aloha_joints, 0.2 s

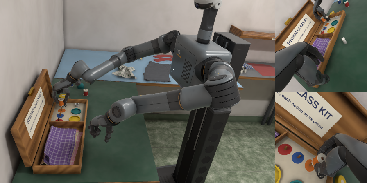R joints 47 42 -54 80 30 -63 61, 711 -204 888, 0 -1 -100, 98 -18 0, 21, tips 17 27 123, 25 65 125, 6 64 124, -14 43 56. L joints 86 80 -107 119 82 -22 9, 553 184 937, 1 1 -100, -65 76 0, 40, tips 17 -19 124, 26 -75 125, 6 -75 125, -13 -40 67. Torso joints 685. Camera 715 984 1625, -31 -82 -48, -95 29 12
[1.505, 1.397, -1.863, 2.070, 1.430, -0.389, 0.162, 0.42, 0.017, -0.019, 0.124, 0.026, -0.075, 0.125, 0.006, -0.075, 0.125, -0.013, -0.040, 0.067, 0.822, 0.730, -0.943, 1.403, 0.532, -1.101, 1.059, 0.22, 0.017, 0.027, 0.123, 0.025, 0.065, 0.125, 0.006, 0.064, 0.124, -0.014, 0.043, 0.056, 0.685]

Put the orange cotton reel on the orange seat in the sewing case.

[1.505, 1.397, -1.863, 2.070, 1.430, -0.390, 0.163, 0.42, 0.017, -0.018, 0.124, 0.026, -0.075, 0.125, 0.006, -0.075, 0.125, -0.013, -0.041, 0.067, 0.811, 0.720, -0.949, 1.391, 0.518, -1.086, 1.066, 0.07, 0.018, 0.040, 0.120, 0.024, 0.057, 0.122, 0.006, 0.059, 0.122, -0.013, 0.043, 0.056, 0.685]
